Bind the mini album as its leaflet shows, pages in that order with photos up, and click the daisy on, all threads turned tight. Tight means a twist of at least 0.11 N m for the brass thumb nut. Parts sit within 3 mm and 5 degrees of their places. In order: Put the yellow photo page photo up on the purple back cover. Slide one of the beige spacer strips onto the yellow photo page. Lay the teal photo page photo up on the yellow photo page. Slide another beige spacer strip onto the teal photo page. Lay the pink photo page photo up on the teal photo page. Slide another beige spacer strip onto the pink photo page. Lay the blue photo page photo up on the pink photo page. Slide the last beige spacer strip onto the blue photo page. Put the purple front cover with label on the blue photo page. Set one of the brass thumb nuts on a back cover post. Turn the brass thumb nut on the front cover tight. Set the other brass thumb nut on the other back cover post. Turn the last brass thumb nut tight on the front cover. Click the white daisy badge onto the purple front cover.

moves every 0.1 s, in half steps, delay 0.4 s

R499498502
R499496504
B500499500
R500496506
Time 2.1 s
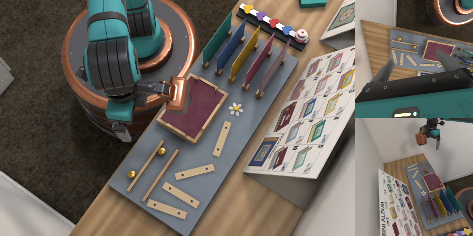C568 R464718337500600500516500599110

R500498506 B499498500
R503498509 B498497500
R503498509 B498496500
R505498512 B498496500
R507498513 B498495500
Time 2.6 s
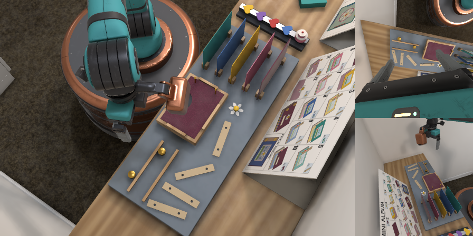C568 R465718337500600500516500599110

R508498515 B497494500
R508498515 B497493500
R509498518 B496493500
R510498520 B496492500
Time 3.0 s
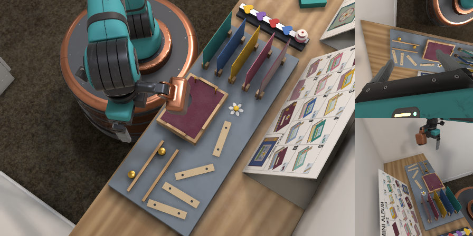C568 R464718337500600500516500599110

R510496522 B496492500
R512496523 B496491500
R513496525 B496490500
R513498525 B495490500
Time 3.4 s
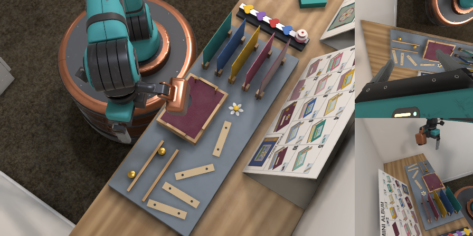C568 R464718337500600500516500599110

R515498526 B495489500
R514498529 B495489500
R516498528 B495488500
R518498531 B494488500
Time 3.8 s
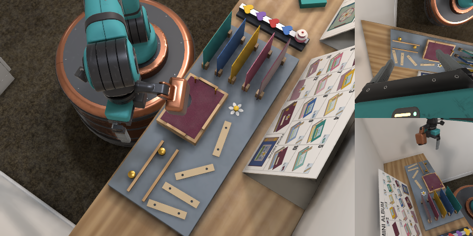C568 R464718337500600500516500599110

R518496531 B494487500
R519498533 B494487500
R519498533 B493486500
R518498535 B493486500
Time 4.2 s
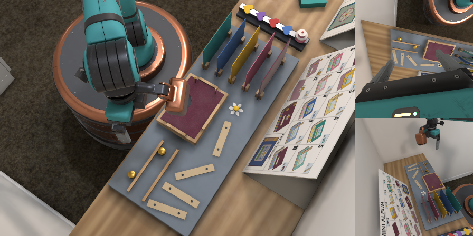C568 R464718337500600500516500599110

R518496535 B493485500
R522496536 B493485500
R522498536 B493485500
R522498536 B493485500
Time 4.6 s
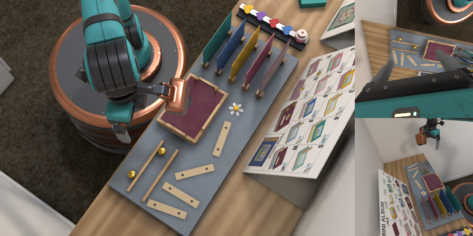C568 R464718337499600500516500599110

R524496539 B493484500
R522496538 B493484500
R524498539 B492484500
R523498541 B492484500
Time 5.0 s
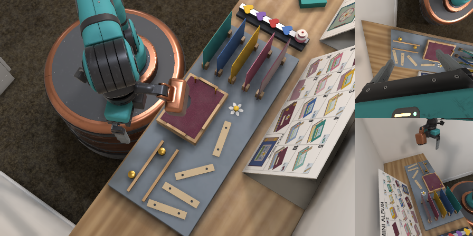C568 R464718337499600500516500599110

R521498540 B492484500
R523496541 B493484499
R524498539 B493483499
R525498539 B492483500
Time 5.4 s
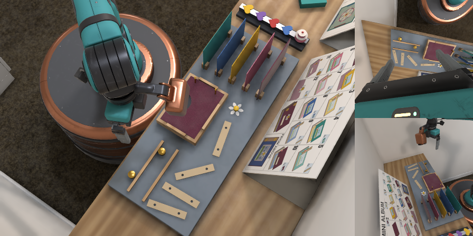C568 R464718336499600500516500599110

R524498539 B492483500
R523496541 B492484500
R523498541 B493484500
R524498539 B492484500
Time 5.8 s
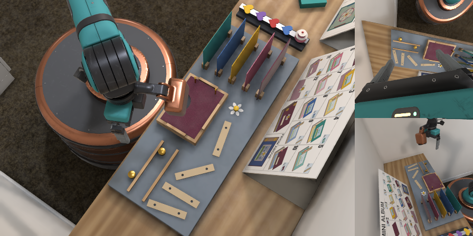C568 R464718336499600500516500599110

R524498539 B492484500
R522498538 B492484500
R524498539 B493484500
R522498536 B493484500
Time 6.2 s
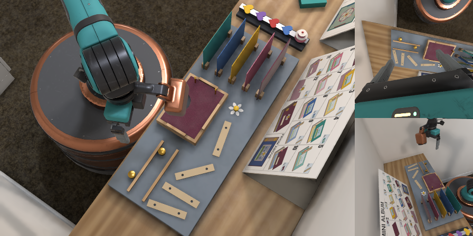C568 R464718336499600500516500599110

R522498536 B493485500
R520498536 B493485500
R520498536 B493485500
R521498534 B494486500
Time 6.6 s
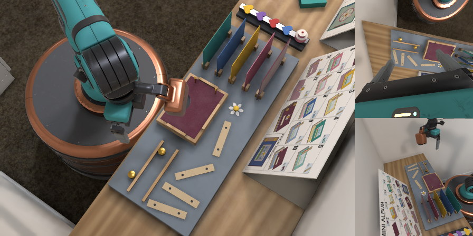C568 R464718336499600500516500599110

R519498533 B494486500
R519498533 B494487500
R518498531 B494487500
R518498531 B494488500
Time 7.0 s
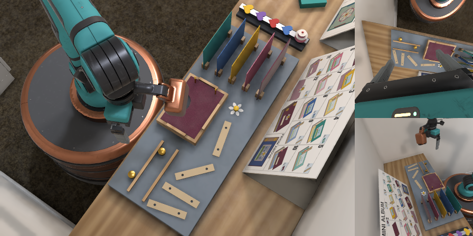C568 R464718336499600500516500599110

R518498529 B494488500
R516498528 B494488500
R515496526 B495489500
R513498525 B495490500
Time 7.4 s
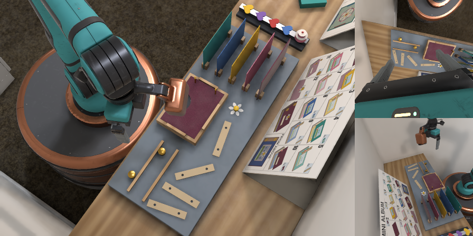C568 R464718337499600500516500599110

R513498525 B495490500
R511498524 B496490500
R512498521 B496491500
R512498521 B496492500
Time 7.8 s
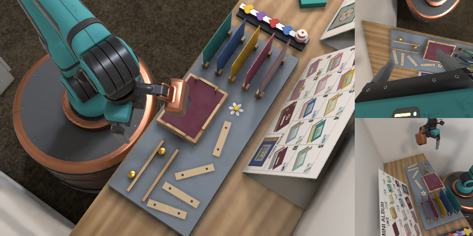C568 R464718336499600500516500599110

R509498518 B496493500
R507498517 B497494500
R508498515 B498494500
R506498514 B498494500
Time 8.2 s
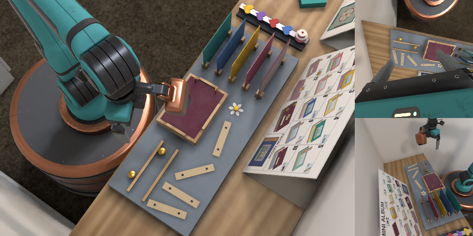C568 R464718337499600500516500599110

R507498513 B498495500
R503498509 B498496500
R503498509 B498497500
R502498507
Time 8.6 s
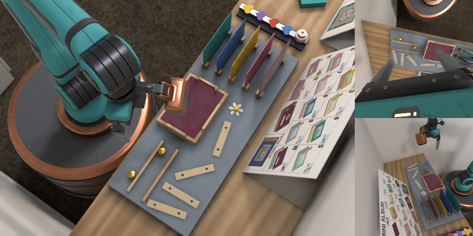C568 R464718337500600500516500599110

B499499500
R501498504
hold
hold
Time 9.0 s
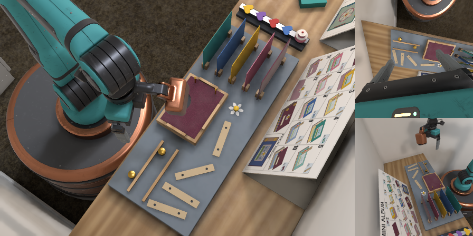C568 R464718337500600500516500599110

R513506510503494490495
R528516519508486482488
R545524531511478472500
R553530538514474469492
R558530541515472465500
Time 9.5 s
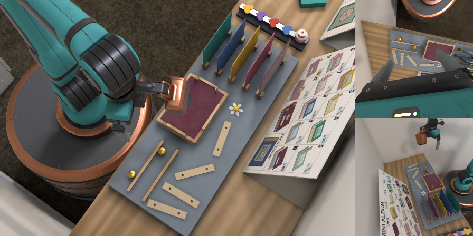C568 R464718337500600500516500599110

R560532542516472463493
R560530542516472463500
R558530543516472463493
R558530543516472461500
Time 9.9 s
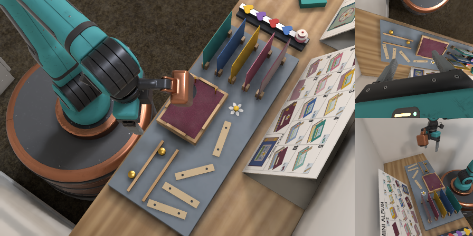C568 R470721341512599506506493600090

R558530543516472461493
R558528543516472461500
R558528543516472463493
R558528543516472463500
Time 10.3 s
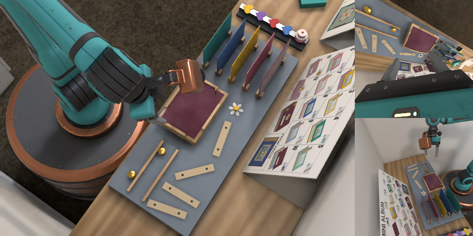C568 R480726347528595516489486598076

R556528543516470463493
R556528543518470464500
R555528545518470464493
R555528545518472462500
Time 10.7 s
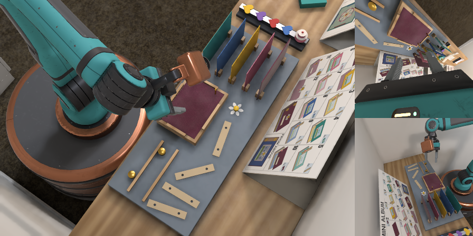C568 R491732355545583532468482593062

R553528544516472461492
R553526544516472463500
R551526543516472463493
R551526543518472464500
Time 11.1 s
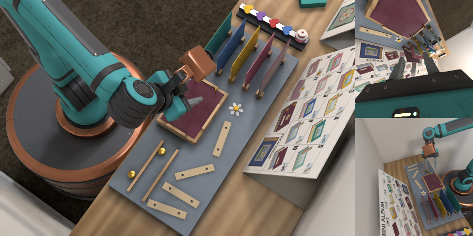C568 R501737362554569548448482584048

R550526543518472464495
R548524542515472465500
R543522543514476469500
R536518540510480476500
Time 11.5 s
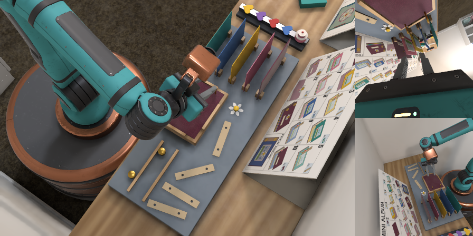C568 R509742368558555561434487574033

R527512536507486483500
R516504524505492491500
hold
R500498506
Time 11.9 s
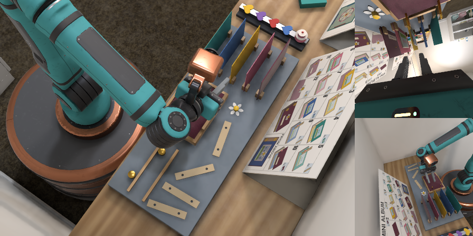C568 R519747376556535575420498560028

hold
hold
hold
hold
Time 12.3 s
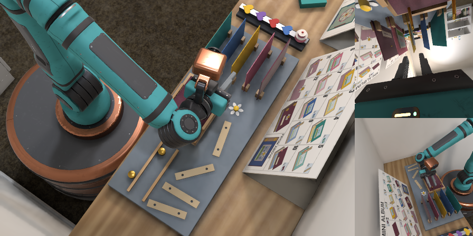C568 R522749381553528580417502555028

hold
R497496501
hold
R496496501
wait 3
R508506515
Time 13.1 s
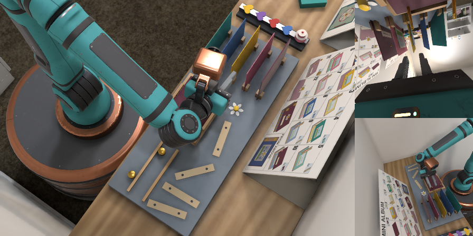C568 R522749381553528580417501555028

R516514528
R524520539
R522520538
R517516533
R513512525
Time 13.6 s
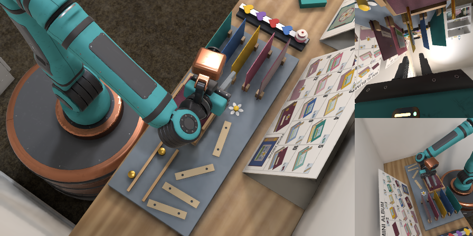C568 R522749381553528580417501555028

hold
hold
hold
R497498501499500497472
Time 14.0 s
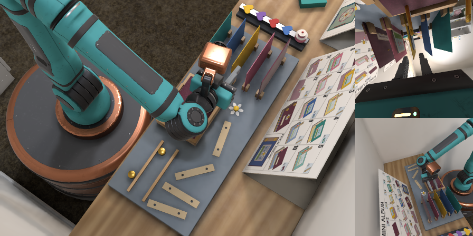C568 R526752387553528580416501555028

hold
hold
R499498502500500500500
hold
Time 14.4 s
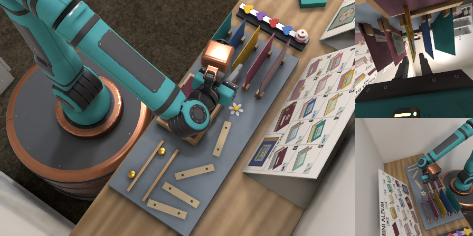C568 R527753389553528580417501555028

hold
R496472499
R492444491
R475424467503500505500
R458422441504502508500
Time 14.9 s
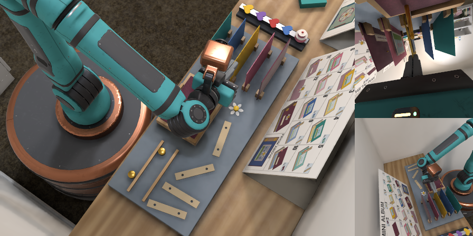C568 R527753389553528580417502555000

R443430415505502512500
R434440402506504514500
R429460392509504519500
R428478389513504525500
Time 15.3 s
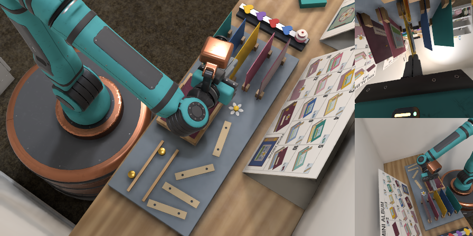C568 R526747387553528580417502555000

R433494399515504532500
R443502415518506537500
R459508443518506541500
R473510466520506544500
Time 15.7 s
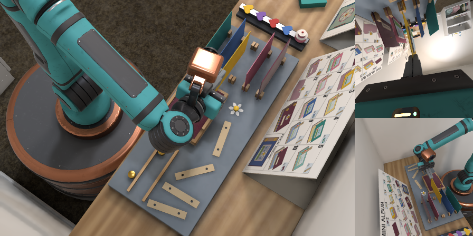C568 R516736372553529580418493557000

R485512481520506544500
R489512488520508544500
R489512488520508544500
R488512490520508544500
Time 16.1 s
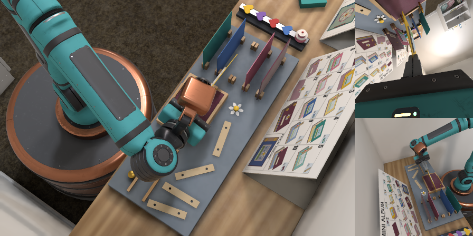C568 R506736357549531581423472558000

R488510490520508544500
R490510491518508543500
R489510488518506541500
R489510488518506541500
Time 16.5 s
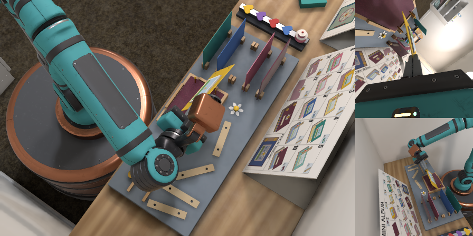C568 R504738354545533583434449556000

R489510488520508542500
R490510491520508544500
R490510491520508544500
R490510491520506544500
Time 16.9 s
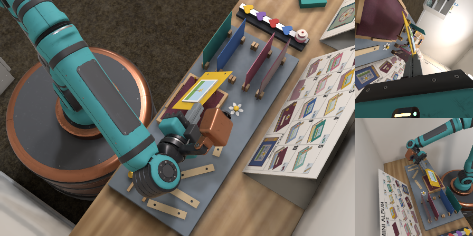C568 R502740351539535585455426551000

R490512491520506544500
R492516493518508541500
R492520498517508539500
R496524501516506536500
